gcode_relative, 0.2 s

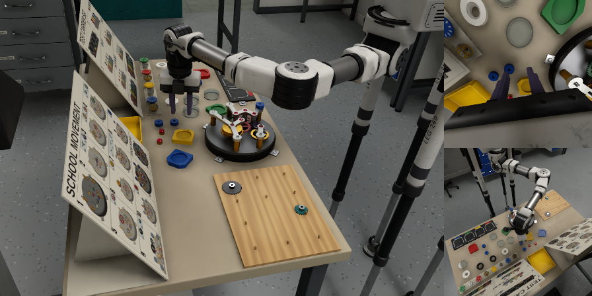R 768 -137 56, -1 0 -100, -95 30 1, 37. Base. Camera 920 882 702, -21 -77 -61, -97 24 4

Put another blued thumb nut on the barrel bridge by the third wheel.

G91 G1 X15.2 Y-3.8 Z-10.1 A-0.2 B-0.3 C6.4 S36.7
